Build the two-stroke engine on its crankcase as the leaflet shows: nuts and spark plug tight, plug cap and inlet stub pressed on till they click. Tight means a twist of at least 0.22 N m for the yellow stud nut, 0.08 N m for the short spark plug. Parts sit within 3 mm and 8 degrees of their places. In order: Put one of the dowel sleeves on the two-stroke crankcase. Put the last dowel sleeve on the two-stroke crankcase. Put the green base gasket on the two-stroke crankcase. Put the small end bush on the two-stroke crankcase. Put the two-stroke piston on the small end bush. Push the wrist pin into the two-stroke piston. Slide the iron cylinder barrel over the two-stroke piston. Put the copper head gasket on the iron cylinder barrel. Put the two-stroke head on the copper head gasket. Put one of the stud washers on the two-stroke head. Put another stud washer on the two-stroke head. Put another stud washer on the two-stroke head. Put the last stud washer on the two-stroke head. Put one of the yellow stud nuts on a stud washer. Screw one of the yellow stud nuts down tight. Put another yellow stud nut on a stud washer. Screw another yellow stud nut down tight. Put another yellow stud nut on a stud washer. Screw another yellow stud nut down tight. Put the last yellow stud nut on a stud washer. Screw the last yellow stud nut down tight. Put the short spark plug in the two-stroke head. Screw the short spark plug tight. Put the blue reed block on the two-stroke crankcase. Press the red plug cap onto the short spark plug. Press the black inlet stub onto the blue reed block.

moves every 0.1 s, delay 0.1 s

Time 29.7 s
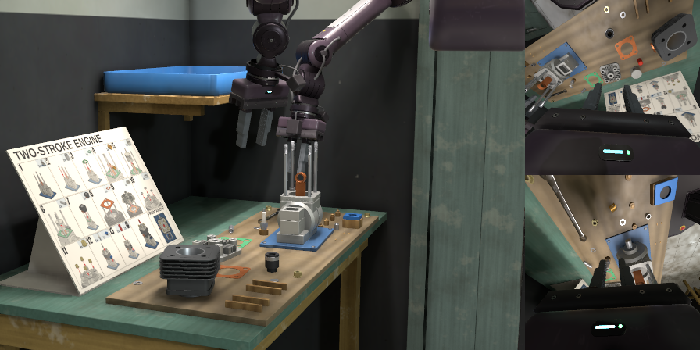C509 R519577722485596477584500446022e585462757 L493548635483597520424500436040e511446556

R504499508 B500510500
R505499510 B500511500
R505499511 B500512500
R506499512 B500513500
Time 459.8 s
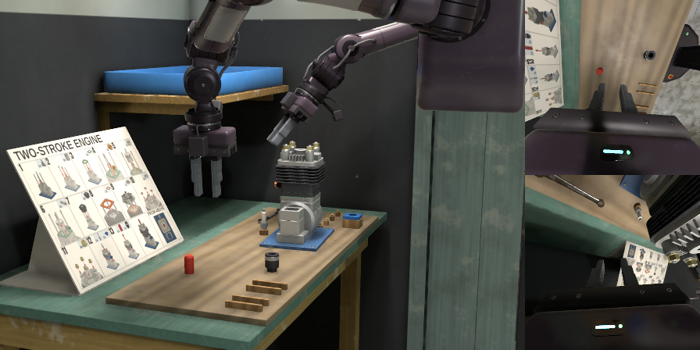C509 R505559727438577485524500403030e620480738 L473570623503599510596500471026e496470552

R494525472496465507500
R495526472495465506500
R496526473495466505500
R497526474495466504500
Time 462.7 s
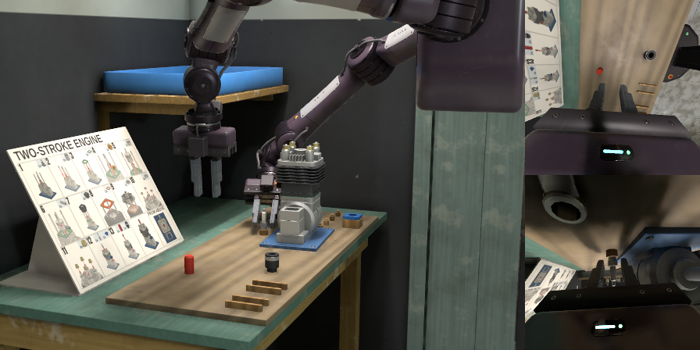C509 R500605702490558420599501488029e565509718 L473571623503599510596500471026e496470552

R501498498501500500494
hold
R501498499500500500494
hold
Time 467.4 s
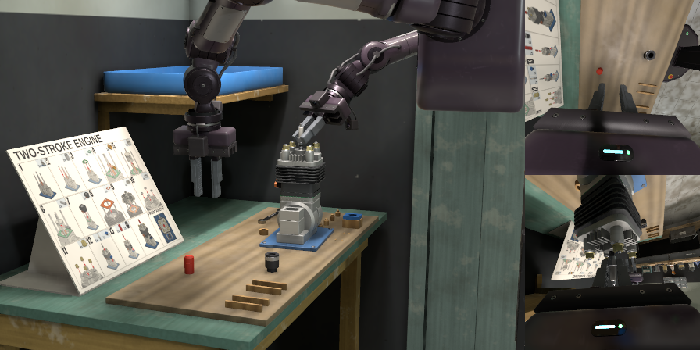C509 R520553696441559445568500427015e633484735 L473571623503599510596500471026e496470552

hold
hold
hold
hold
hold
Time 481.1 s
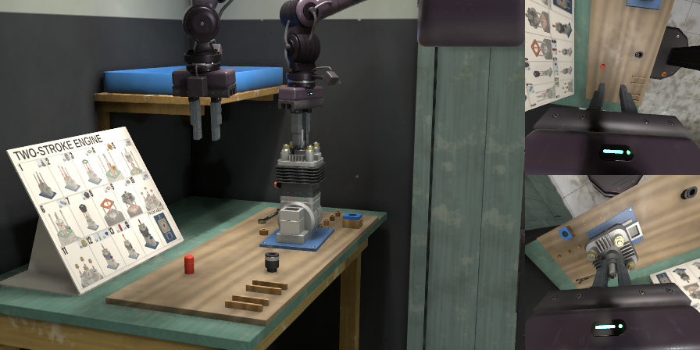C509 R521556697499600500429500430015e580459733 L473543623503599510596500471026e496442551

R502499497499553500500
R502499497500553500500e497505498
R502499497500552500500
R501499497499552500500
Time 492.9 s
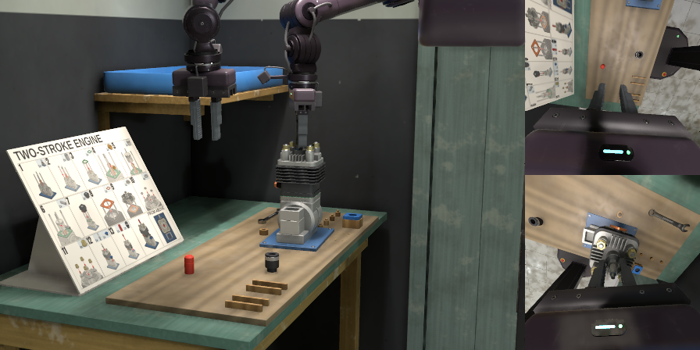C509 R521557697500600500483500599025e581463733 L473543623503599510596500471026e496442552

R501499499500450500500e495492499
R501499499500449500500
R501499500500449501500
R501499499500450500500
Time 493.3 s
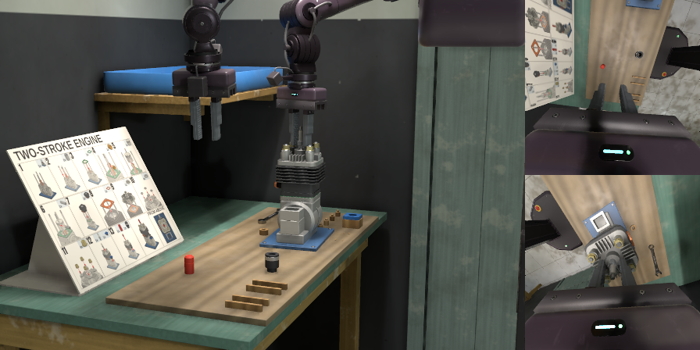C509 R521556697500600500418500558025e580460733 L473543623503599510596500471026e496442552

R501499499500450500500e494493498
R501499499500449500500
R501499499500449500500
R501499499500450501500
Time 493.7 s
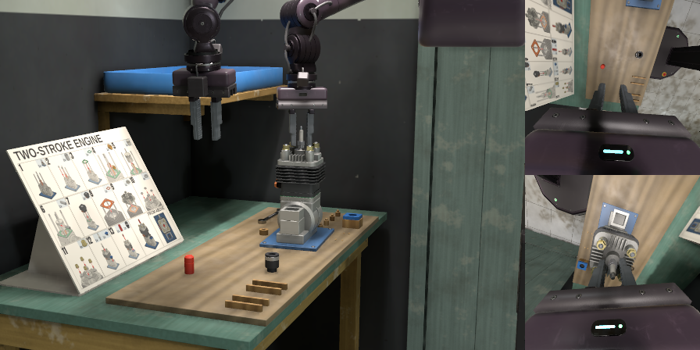C509 R521556697500600499401500483025e579458733 L473543623503599510596500471026e496442552

R501499499500450501500e495493498
R501499499500449500500
R500499499500449500500
R501500499500450500500e493492497
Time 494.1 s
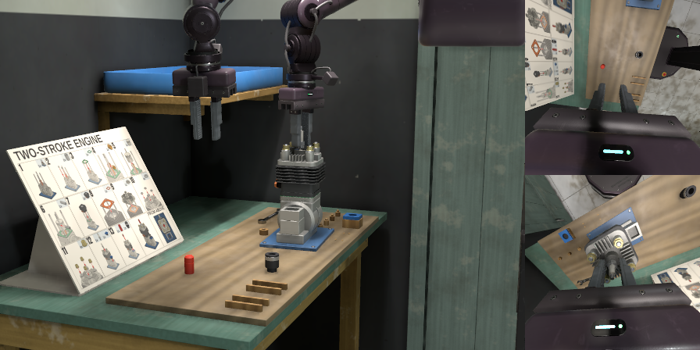C509 R521556697500600499442499419025e578455732 L473543623503599510596500471026e496442552

R501499499500450500500
R501499499500449501500
R502499499500449501500
R501499499500450500500e494490497
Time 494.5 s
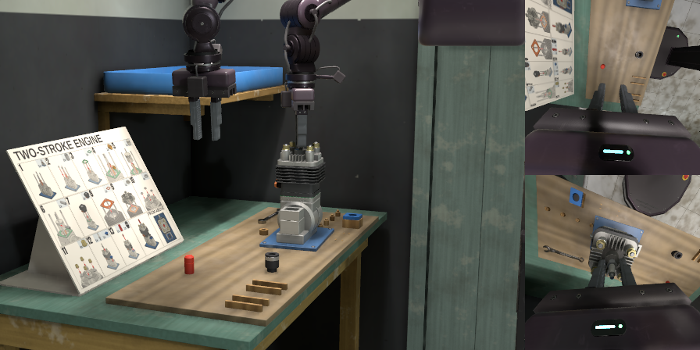C509 R521557697500600499516499401025e576451732 L473543622503599510596500471026e496442552

R501499499500450500500
R501499499500449500500e496498498
R501499499500449500500
R501500500500450500500
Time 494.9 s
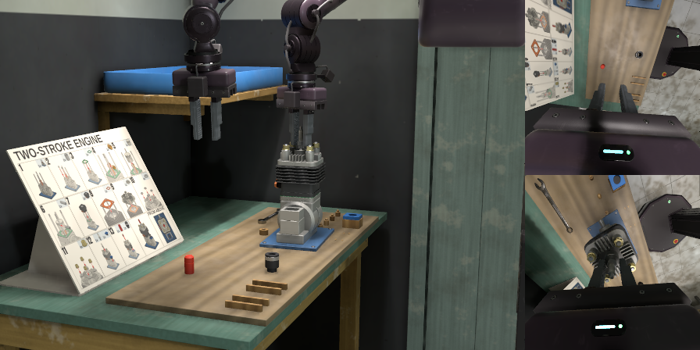C509 R521556697500600500581500442025e575448731 L473543622503599510596500471026e496442552

R500499500500457500500
R501499499500477500500
hold
hold
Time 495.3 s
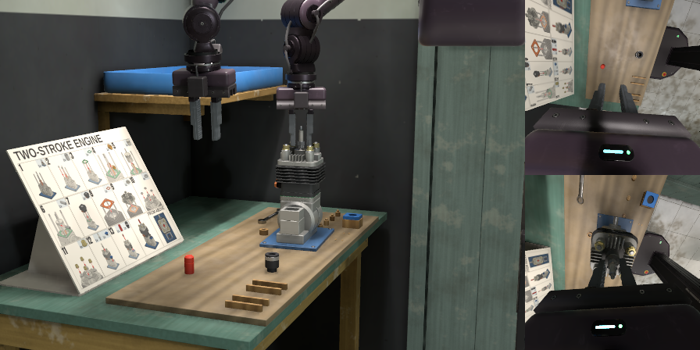C509 R521556697501600500600499497025e574446730 L473543623503599510596500471026e496442552

R501499499500501500494
hold
hold
hold
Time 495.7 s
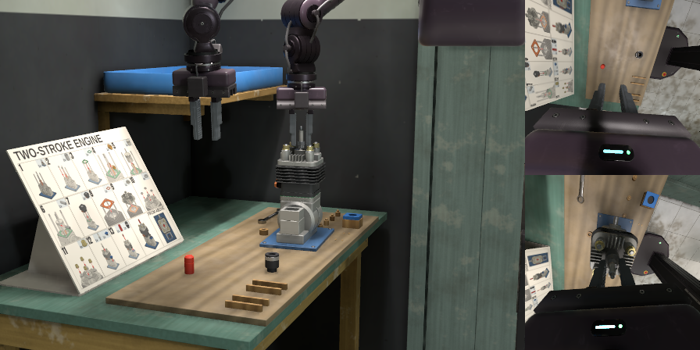C509 R521556697501600500600499497019e574446730 L473543623503599510596500471026e496442552

R501499499500500500494
hold
R501499499500500500495
hold
R501499499500508500495
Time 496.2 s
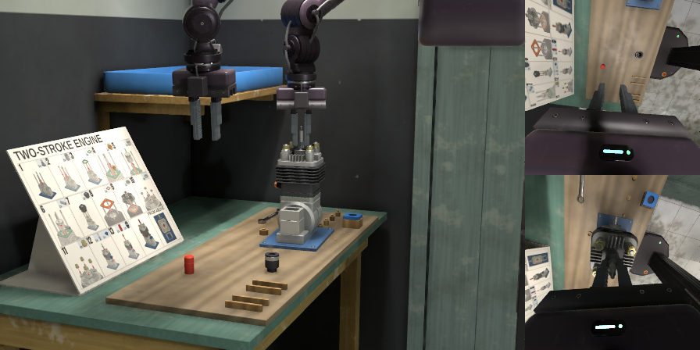C509 R521556697501600500600499497015e574446730 L473543623503599510596500471026e496442552

R501499499501529500504
R501499499501546500500
R501499499500551500500
R502499499500551500500
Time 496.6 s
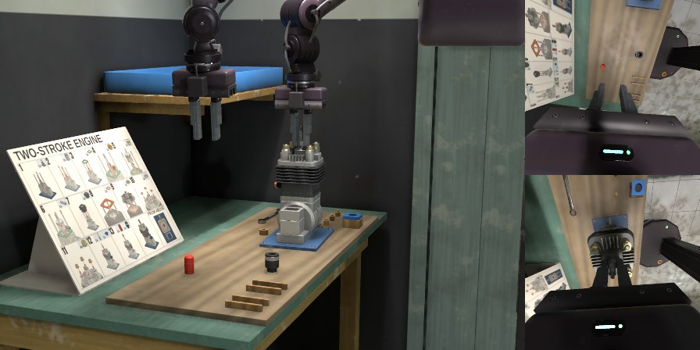C509 R521556697501600500591499458015e575449731 L473543623503599510596500471026e496442552

R502499499500552500500
R502499499500552500500e501507500 Le500500503
R502499499500552500500
R502499499500552500500
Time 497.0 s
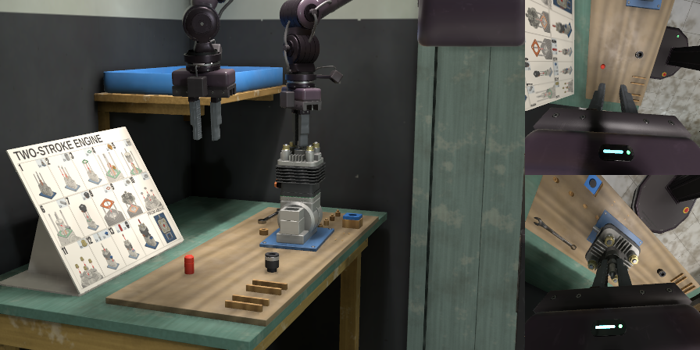C509 R521556697500600499533499406015e577453732 L473543623503599510596500471026e496441552

R502499498500552500500
R502499498500552500500e498506499
R502499498500552500500
R502499498500552500500
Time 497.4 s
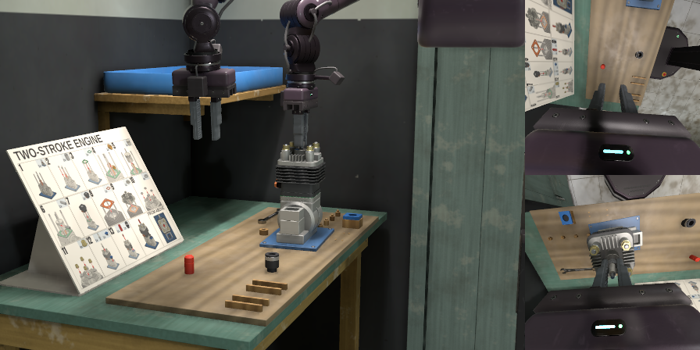C509 R521557697500600499455499411015e579456733 L473543623503599510596500471026e496441552

R502499498500552500500
R502499497500552500500
R502499497500552500500e497506498
R501499497500552500500 Le499505502
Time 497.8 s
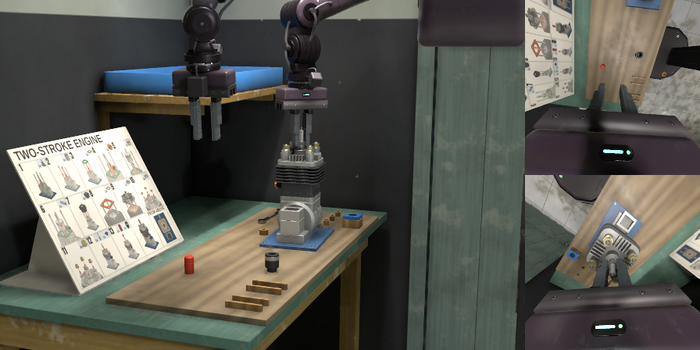C509 R521557697499600500404499471015e580460733 L473543623503599510596500471026e496441552

R501499497500552500500
R501499497500552500500
R501499497500552500500
R501499497500552500500e496503498
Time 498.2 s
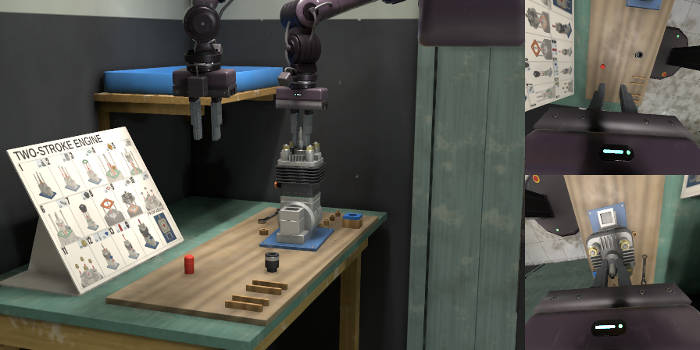C509 R521557697499600500408499540015e581462733 L473543623503599510596500471026e496442551

R500499498499552500500
R500499498499552500500e496501498
R500499498500552500500e495499498
R500499498500552500500
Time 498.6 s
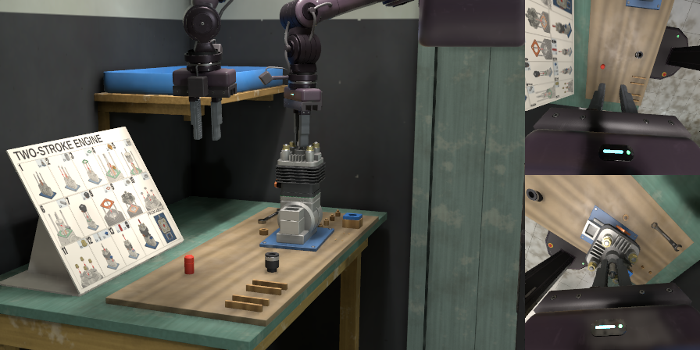C509 R522557697500600500475500597015e581463733 L473543623503599510596500471026e496442552

R500499498500552500500
R500499499500544500500e498502499
R500499499500523500500
hold
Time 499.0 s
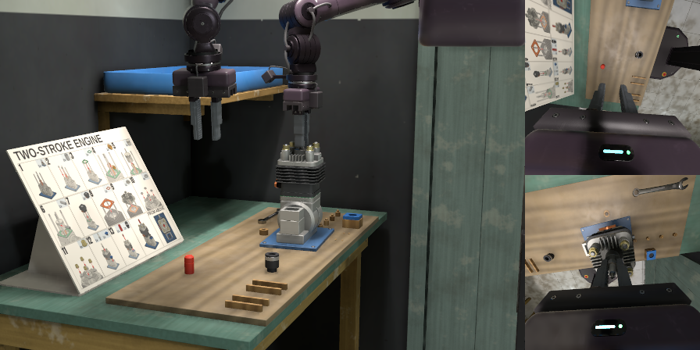C509 R522557697500600500548500588015e581464733 L473543623503599510596500471026e496442552

R500499499500501500500
hold
hold
hold
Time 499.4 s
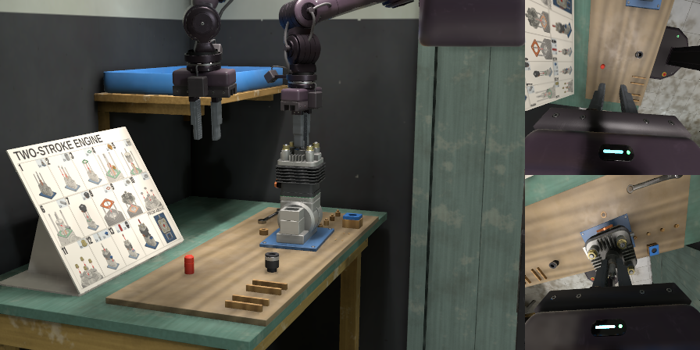C509 R522557697500600500553500585015e581464733 L473543623503599510596500471026e496442552

hold
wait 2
R500499499500500500510
hold
hold
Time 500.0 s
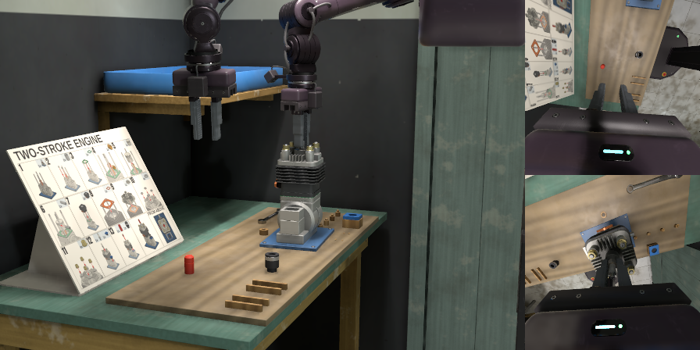C509 R522557697500600500553500585015e581464733 L473543623503599510596500471026e496442552

hold
R501499499500499500500
R502499499500497500500
R502499499500493500500
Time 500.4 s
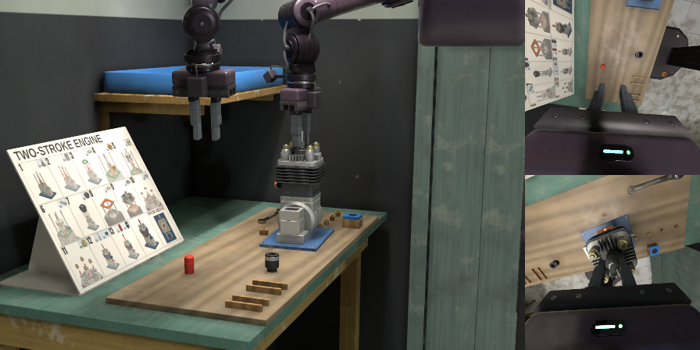C509 R521557697500600500552500585025e581464733 L473543623503599510596500471026e496442552

R501499499500491500500
R501499499500491500500
R501500499500478500500
R501500499500461500500
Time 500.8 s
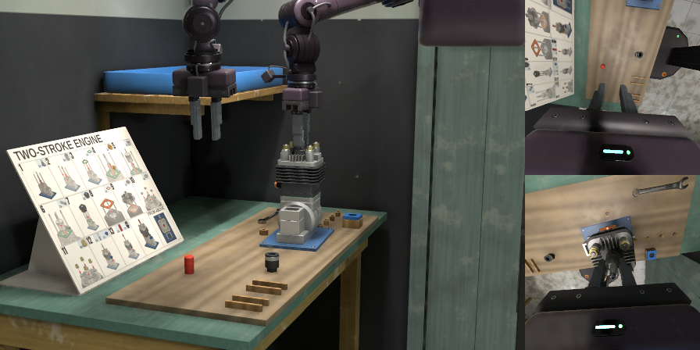C509 R521557697500600500538500593025e581464733 L473543623503599510596500471026e496442552

R501499499500452501500
R501499499500449501500
R501499500501449500500e495493499
R500499499500450500500
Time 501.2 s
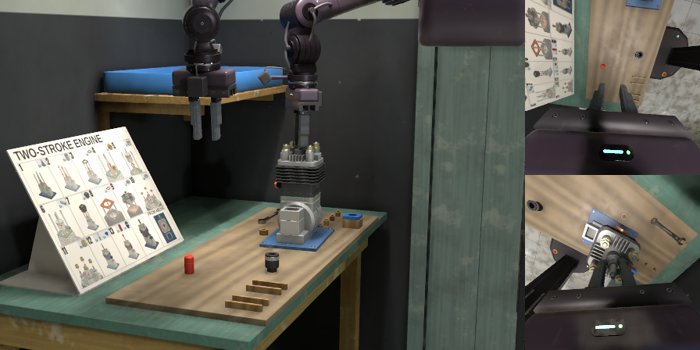C509 R521557697500600500466500594025e581463733 L473543623503599510596500471026e496442552

R501499499500450500500
R501499499500449500500e494493498
R501499499500449500500
R501499499500450500500
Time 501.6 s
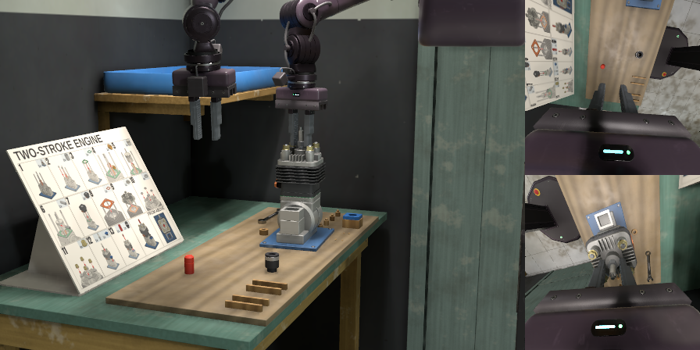C509 R521556697500600500409500543025e580460733 L473543623503599510596500471026e496442552

R501500499500450500500
R501499499500449501500e494491498
R501499499500449501500
R501499499500449500500
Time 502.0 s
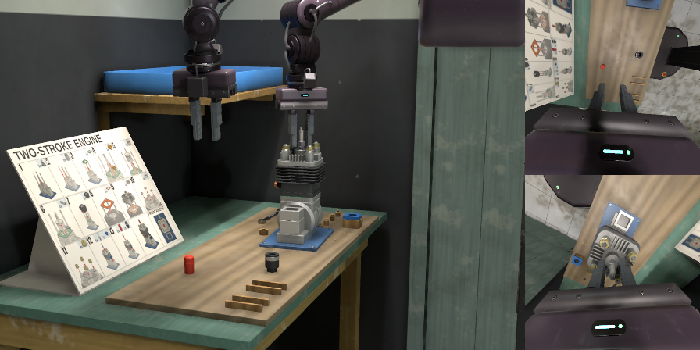C509 R521557697500600500406500466025e579456733 L473543623503599510596500471026e496442552

R501499499500450500500
R501499500500450500500
R501499499500449500500e493491497
R501499499500449501500
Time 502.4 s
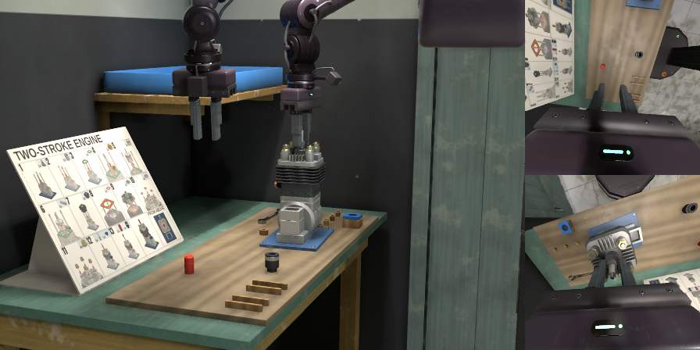C509 R521557697501600499457500410025e577454732 L473543623503599510596500471026e496442551

R501499499500449501500
R501499499500450500500
R501499499500450500500e493492496
R501500499500450500500e496495498
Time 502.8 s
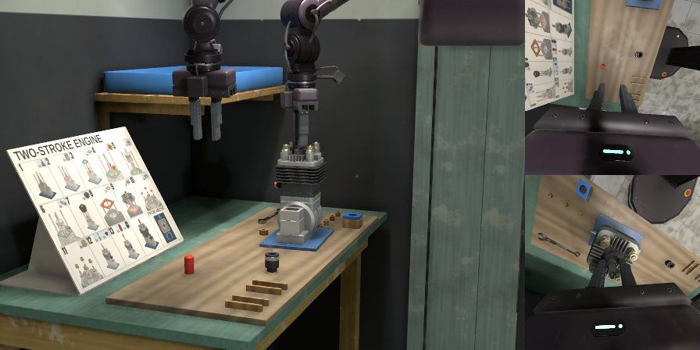C509 R521557697500600500533500406025e576450731 L473543623503599510596500471026e496442552

R501499499500449500500
R501498499500449500500
R501499499500449500500e497503499
R501500499500450500500
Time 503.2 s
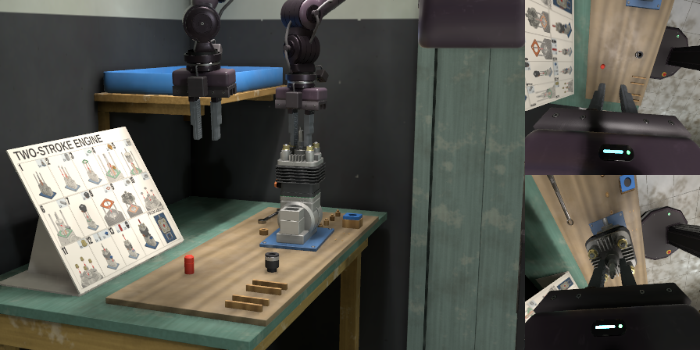C509 R521556697501600500590499457025e575447730 L473543623503599510596500471026e496442551

R502500500500466500500
R501499500500486500500
hold
R501499499500500500494
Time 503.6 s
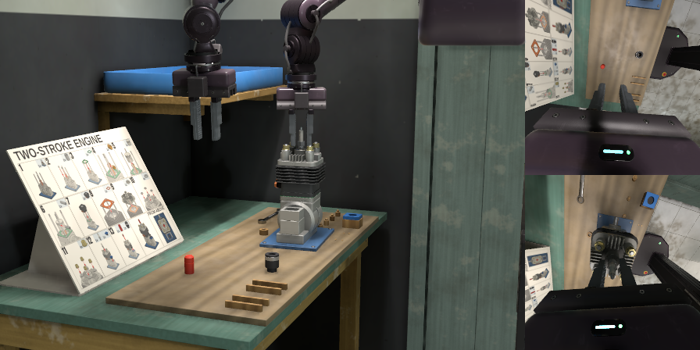C509 R521557697501600500600499497025e575448731 L473543623503599510596500471026e496442552

hold
hold
hold
R501499499500500501494
hold
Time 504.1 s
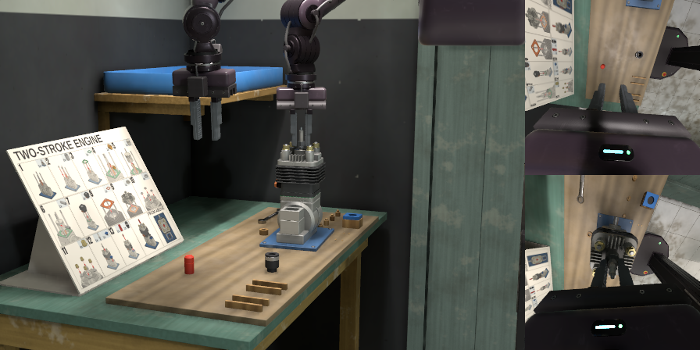C509 R521557697501600500600499497016e575448731 L473543623503599510596500471026e496442552

R501499499500500500495
hold
R501499499500501500495
R501499499500516500504
R501499499500538500500
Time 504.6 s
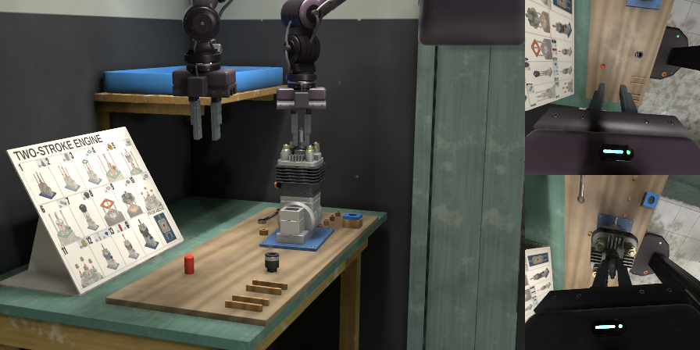C509 R521557697500600500600500496015e575448731 L473543623503599510596500471026e496442552

R501499499500549500500
R501499499500552500500
R501499499500552500500
R501499499500552500500
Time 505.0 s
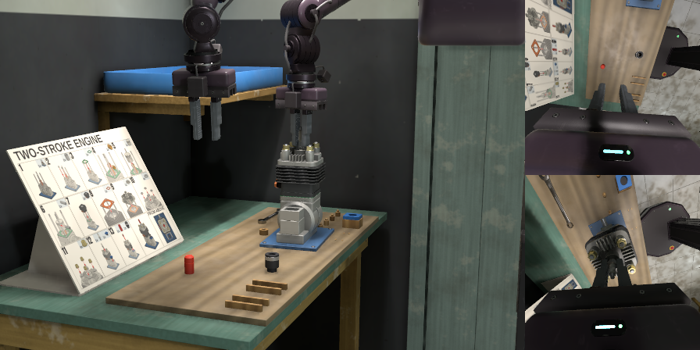C509 R521557697500600500575500434015e577452732 L473543623503599510596500471026e496442552

R501499499500552500500
R501499499500552500500e498506499
R501499499500552500500
R501499498500552500500
